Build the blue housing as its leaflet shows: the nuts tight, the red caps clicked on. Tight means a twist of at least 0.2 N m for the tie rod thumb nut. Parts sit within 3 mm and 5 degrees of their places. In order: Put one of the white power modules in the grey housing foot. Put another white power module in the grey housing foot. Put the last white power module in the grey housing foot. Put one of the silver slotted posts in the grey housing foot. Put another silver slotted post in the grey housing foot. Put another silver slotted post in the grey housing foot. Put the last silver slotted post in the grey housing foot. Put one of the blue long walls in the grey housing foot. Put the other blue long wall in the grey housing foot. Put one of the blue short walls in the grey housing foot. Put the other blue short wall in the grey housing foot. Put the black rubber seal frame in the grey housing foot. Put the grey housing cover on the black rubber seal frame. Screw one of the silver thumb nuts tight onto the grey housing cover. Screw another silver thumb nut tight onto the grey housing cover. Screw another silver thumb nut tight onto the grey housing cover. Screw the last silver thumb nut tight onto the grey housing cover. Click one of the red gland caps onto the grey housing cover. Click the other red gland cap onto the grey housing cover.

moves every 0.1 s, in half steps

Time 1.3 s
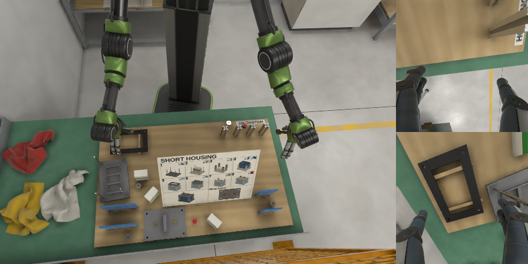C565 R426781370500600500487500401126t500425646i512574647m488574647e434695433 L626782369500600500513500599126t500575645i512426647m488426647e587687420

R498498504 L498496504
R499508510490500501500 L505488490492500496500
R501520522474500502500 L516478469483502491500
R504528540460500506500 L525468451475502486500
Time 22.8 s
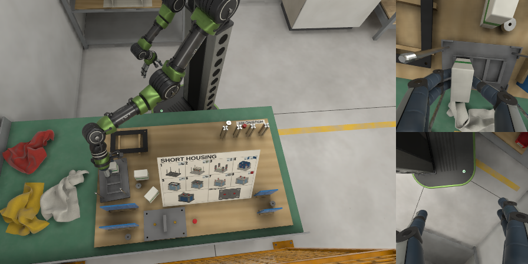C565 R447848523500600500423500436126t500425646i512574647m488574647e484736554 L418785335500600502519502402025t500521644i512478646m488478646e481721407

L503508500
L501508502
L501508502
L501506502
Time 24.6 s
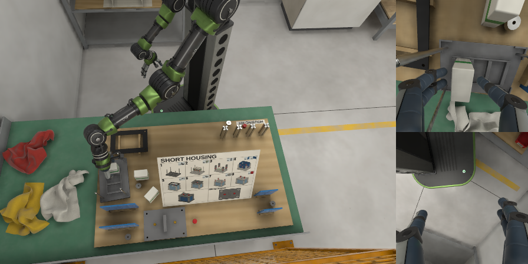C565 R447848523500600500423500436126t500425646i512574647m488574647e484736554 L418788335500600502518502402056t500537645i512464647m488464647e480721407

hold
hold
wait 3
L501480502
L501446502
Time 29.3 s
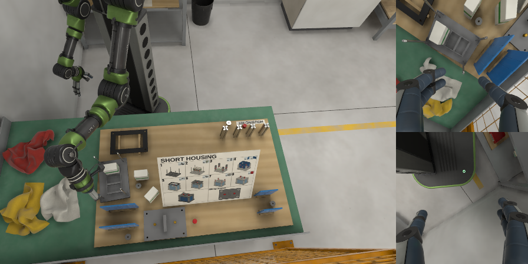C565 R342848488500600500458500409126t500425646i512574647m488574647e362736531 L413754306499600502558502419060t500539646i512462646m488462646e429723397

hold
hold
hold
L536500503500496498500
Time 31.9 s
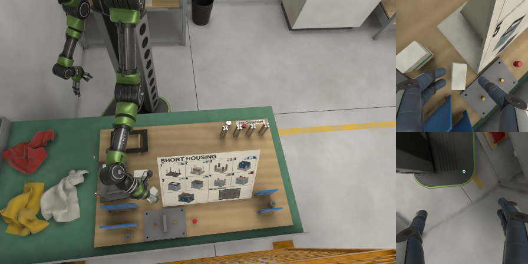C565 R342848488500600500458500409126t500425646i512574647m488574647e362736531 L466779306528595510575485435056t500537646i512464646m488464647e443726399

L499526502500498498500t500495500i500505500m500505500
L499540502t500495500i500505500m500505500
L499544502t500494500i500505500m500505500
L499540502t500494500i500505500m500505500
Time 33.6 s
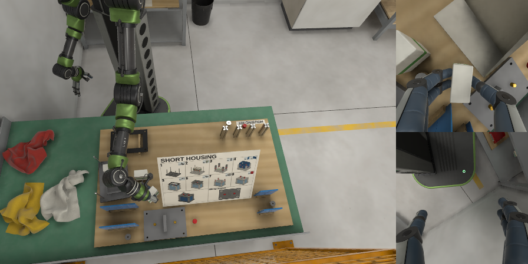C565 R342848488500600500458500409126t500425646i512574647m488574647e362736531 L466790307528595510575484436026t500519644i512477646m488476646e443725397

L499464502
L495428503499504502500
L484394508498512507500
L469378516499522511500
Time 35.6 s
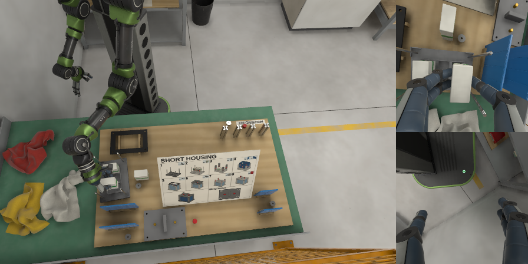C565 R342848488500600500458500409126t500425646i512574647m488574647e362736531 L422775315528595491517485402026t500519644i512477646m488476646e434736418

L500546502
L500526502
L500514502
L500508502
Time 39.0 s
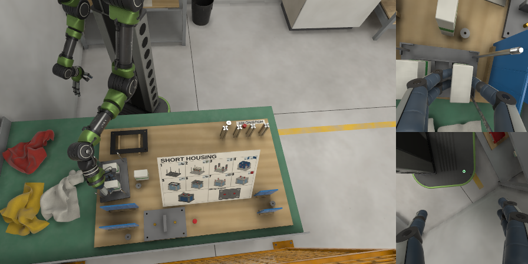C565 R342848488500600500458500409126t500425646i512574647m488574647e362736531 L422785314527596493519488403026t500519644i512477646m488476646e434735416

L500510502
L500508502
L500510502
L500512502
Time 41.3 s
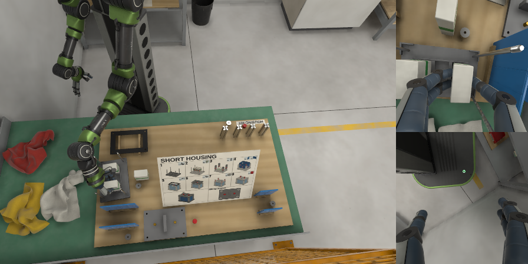C565 R342848488500600500458500409126t500425646i512574647m488574647e362736531 L422785314527596493518488402026t500520644i512477646m488476646e434735416

L500508502
L500508502
L500512502
L500512502
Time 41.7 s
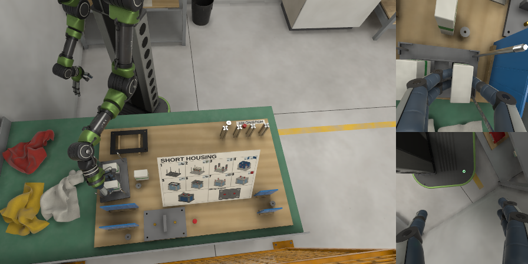C565 R341848488500600500458500409126t500425646i512574647m488574647e362736531 L422785314527596493518487403026t500520644i512477646m488476646e434735416

L500514502
hold
hold
L500498502
L500486502
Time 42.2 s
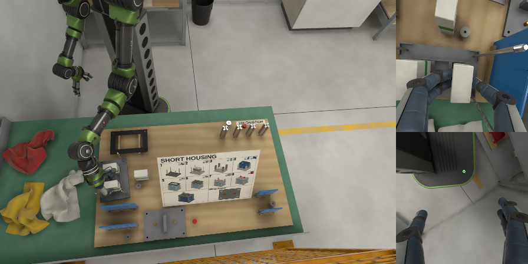C565 R341848488500600500458500409126t500425646i512574647m488574647e362736531 L422785314527596493518487403026t500520644i512477646m488477646e433735416

L500484502
hold
hold
hold
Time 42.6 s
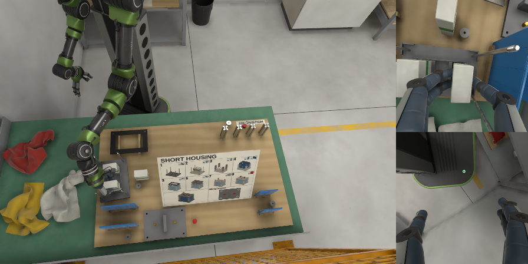C565 R341848488500600500458500409126t500425646i512574647m488574647e362736531 L422784314527596493518488402026t500520645i512477646m488477646e434735416

hold
hold
hold
hold
hold
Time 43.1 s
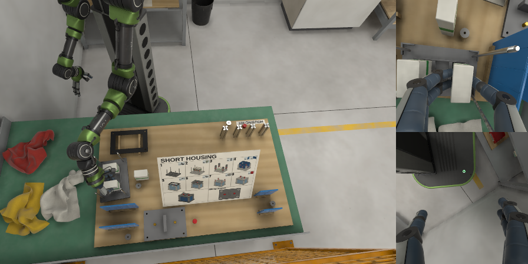C565 R341848488500600500458500409126t500425646i512574647m488574647e362736531 L422784314527596493518488402026t500520645i512477646m488477646e434735416

L503498503
L505502503
L505504503498500500500
L502506501
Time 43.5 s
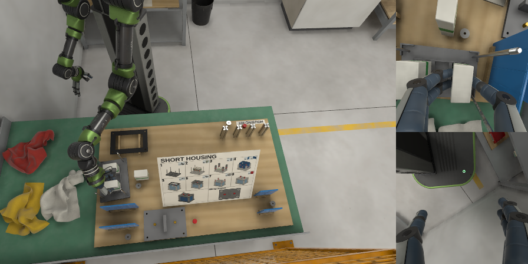C565 R342848488500600500458500409126t500425646i512574647m488574647e362736531 L422784315527596493518487403026t500520645i512477646m488477646e434735417

L500508502
L500510502
L500508502
L500510502
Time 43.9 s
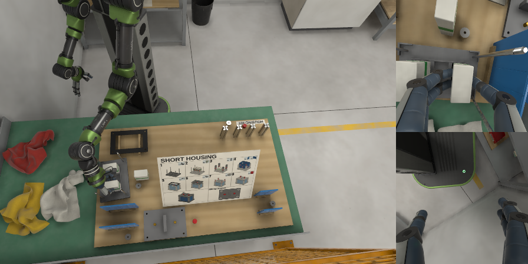C565 R341848488500600500458500409126t500425646i512574647m488574647e362736531 L422785315527596492518487403026t500520645i512477646m488477646e434735417

L500510502
L500512502
Lt500475490i500527488m500527489
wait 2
L502498501
L502486501
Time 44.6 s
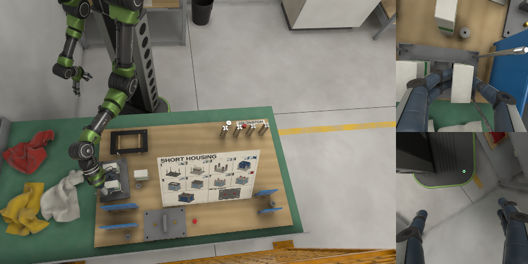C565 R341848488500600500458500409126t500425646i512574647m488574647e362736531 L422785315527596492518486403026t500520645i512478646m488477646e434735417

L502484501
L500486502
hold
Lt500473488i500525489m500525489
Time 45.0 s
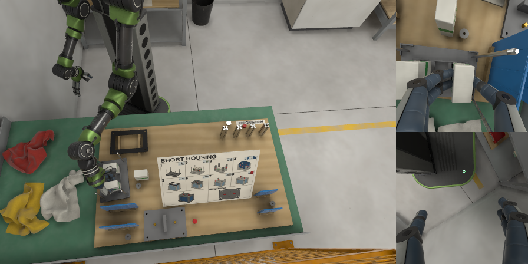C565 R341848488500600500458500409126t500425646i512574647m488574647e362736531 L422784314527596493518487403026t500521645i512478645m488478646e434736417

hold
hold
hold
hold
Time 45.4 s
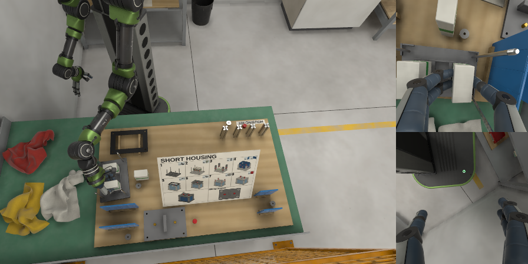C565 R341848488500600500458500409126t500425646i512574647m488574647e362736531 L422784315527596492518487403026t500521645i512478645m488478646e434735417

L499500504
L498502507498502500500
L498504507
L499506504
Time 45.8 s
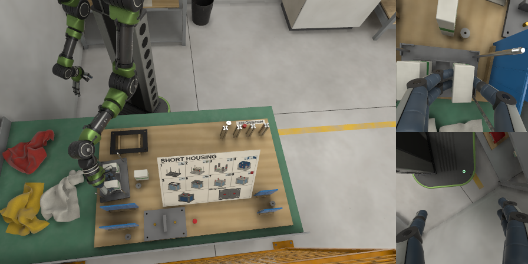C565 R341848488500600500458500409126t500425646i512574647m488574647e362736531 L422784315527596492518486403026t500521645i512478645m488478646e434736418

L499508502498500500500
L500510502
L500510502
L500506502
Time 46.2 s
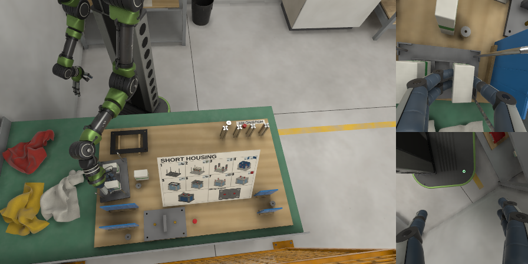C565 R342848488500600500458500409126t500425646i512574647m488574647e362736531 L422786315527596491518486403026t500521645i512478645m488478646e434736418

L500504502
L500502502
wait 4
L500500502t500485495i500513496m500513496
Lt500501500i500501500m500501500
Lt500502500i500499500m500499500
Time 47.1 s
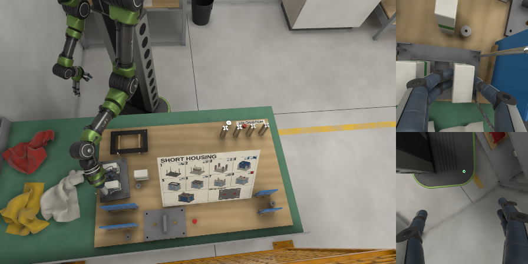C565 R341848488500600500458500409126t500425646i512574647m488574647e362736531 L422787315527596491518486403029t500523646i512477646m488477646e434736418

Lt500502500i500497500m500497500
Lt500503500i500496500m500496500
Lt500509500i500492500m500492500
Lt500517500i500484501m500484501
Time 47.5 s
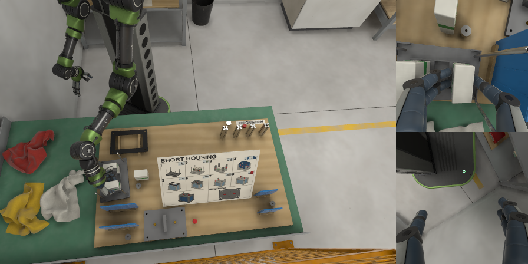C565 R341848488500600500458500409126t500425646i512574647m488574647e362736531 L422787315527596491518486403041t500530646i512471646m488471646e434736418

Lt500523500i500477501m500478501
Lt500521499i500479500m500480500
Li500487500
Lt500506500
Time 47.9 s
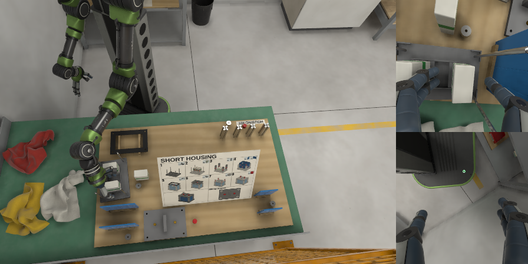C565 R341848488500600500458500409126t500425646i512574647m488574647e362736531 L422787315527596491518486403084t500551645i512450647m488451647e434736418

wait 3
Lm500499500
hold
L500478502
L500444502
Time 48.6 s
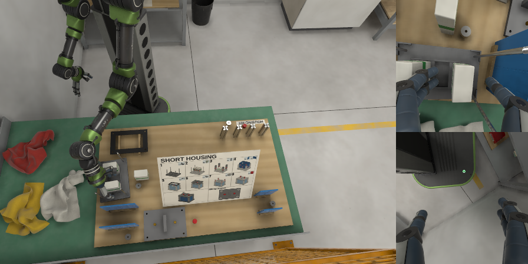C565 R341848488500600500458500409126t500425646i512574647m488574647e362736531 L422786315527596491518486403088t500553646i512449647m488448647e434736418

L500406502
L500380502
L508376506499492502500
L523388511498478509500
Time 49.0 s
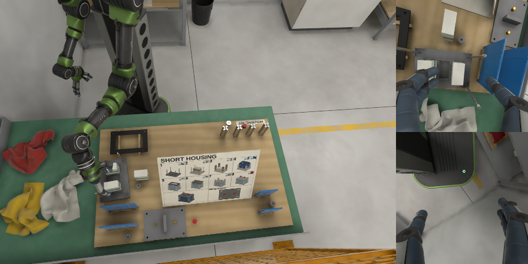C565 R341848488500600500458500409126t500425646i512574647m488574647e362736531 L422766315526596491520485403088t500553646i512448647m488448646e434735417

L542418518496458517500
L560450524495442522500
L569476528494430524500
L575492529494424524500
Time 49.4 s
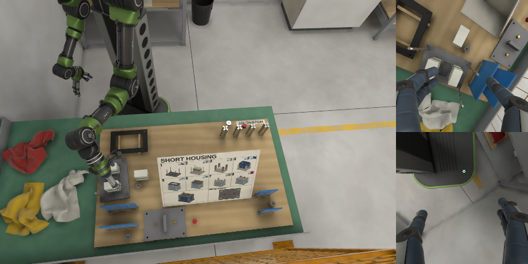C565 R341848488500600500458500409126t500425646i512574647m488574647e362736531 L431758319517598494548487413088t500553646i512448647m488448646e436735415

L573500529495422520500
L573504529496422517500
L572508532500422515500
L569512530499420513500
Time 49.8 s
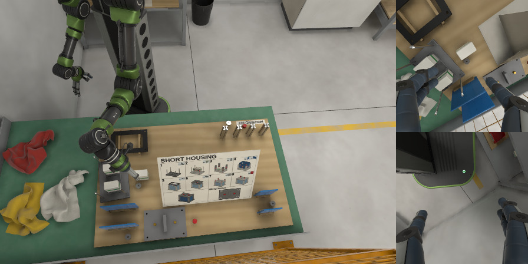C565 R342848488500600500458500409126t500425646i512574647m488574647e362736531 L445759324506600497586493450088t500553646i512448647m488448646e440735414

L563520530500420510500
L554532528500420510500
L539548523502426508500
L516568516501436506500
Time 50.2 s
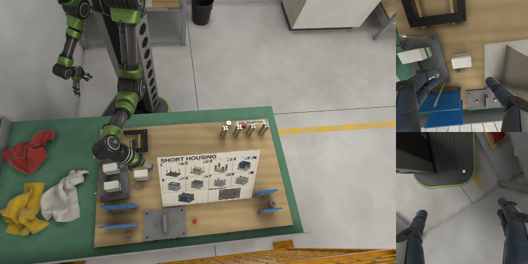C565 R342848488500600500458500409126t500425646i512574647m488574647e362736531 L453765329501600499600499495088t500553646i512448647m488448646e443734413

L500576510502452501500
L496572507
L497556505500490500500
L499538504
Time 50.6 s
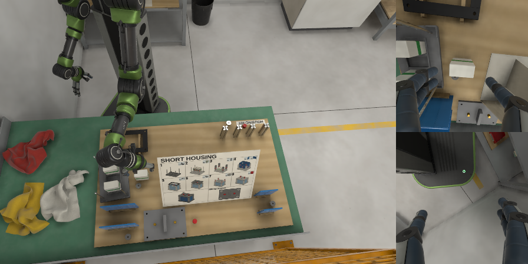C565 R341848488500600500458500409126t500425646i512574647m488574647e362736531 L453777329500600500599500511088t500553646i512448647m488448646e443734412

L500520502
hold
hold
hold
hold
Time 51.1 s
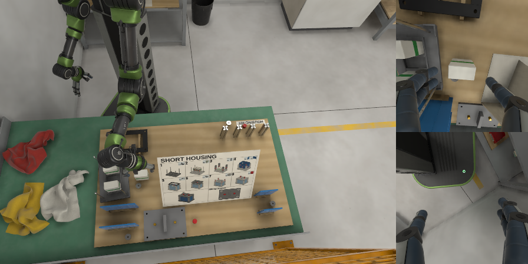C565 R342848488500600500458500409126t500425646i512574647m488574647e362736531 L453779329500600500599500511088t500553646i512448647m488448646e443735413

L500512502t500496500i500504500m500505500
L500528502
L501542504t500496500i500504500m500505500
L500546502t500496500i500504500m500505500
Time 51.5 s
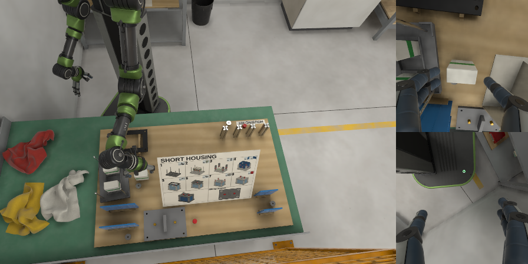C565 R342848488500600500458500409126t500425646i512574647m488574647e362736531 L453784329500600500599500511080t500549646i512452647m488453646e443735413

L500540502500500500500t500496500i500504500m500505500
L499530502t500496500i500505500m500505500
L499520502t500496500i500505500m500505500
L499514502t500495500i500505500m500505500
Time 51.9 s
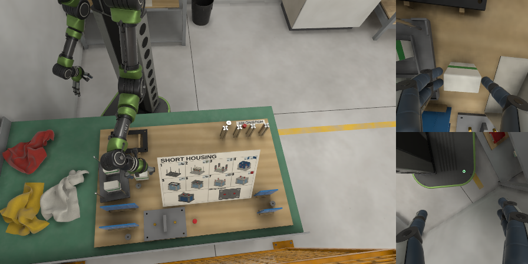C565 R342848488500600500458500409126t500425646i512574647m488574647e362736531 L453790329500600500599500511069t500544646i512458647m488459646e443735413

Li500505500m500505500
Lt500495500i500505500m500505500
Lt500495500i500505500m500505500
Lt500495500i500505500m500505500
